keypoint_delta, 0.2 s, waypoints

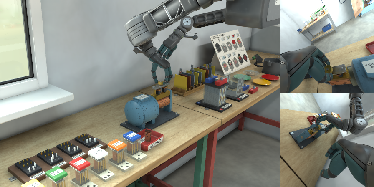R 144 460 1738, -36 92 19, -54 -4 -84, 46, tips 15 16 125, 21 77 125, 4 78 125, -12 78 122. L 108 515 1510, 1 100 0, -92 1 39, 28, tips 15 -26 124, 22 -68 126, 4 -70 125, -13 -63 122. Base. Camera 707, 1 36 93, 100 -2 0

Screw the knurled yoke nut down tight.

R499500499505501502499500496t500499500i500500500m499501500r500501500 L503500498492499452505500546t500506501i499495500m500497500r500489500 B500501500
